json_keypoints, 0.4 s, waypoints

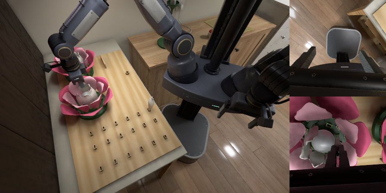R 354 -571 152, -7 -6 -100, -65 -75 9, 5. L 302 100 203, 0 0 -100, 0 -100 0, 100. Base. Camera 666 -121 684, -55 -22 -80, -39 92 2
{"right": {"points": [361.6, -563.7, 272.0, 362.0, -561.3, 151.4, 345.4, -580.5, 153.6]}, "left": {"points": [302.0, 100.1, 323.1, 301.6, 40.4, 203.0, 301.5, 160.4, 203.2]}, "base": [0.0, 0.0, 0.000]}

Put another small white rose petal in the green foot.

{"right": {"points": [361.4, -564.0, 262.9, 367.6, -554.8, 141.5, 339.3, -587.5, 145.3]}, "left": {"points": [302.0, 100.0, 323.1, 301.7, 40.2, 203.0, 301.5, 160.2, 203.2]}, "base": [-0.1, 0.0, 0.000]}
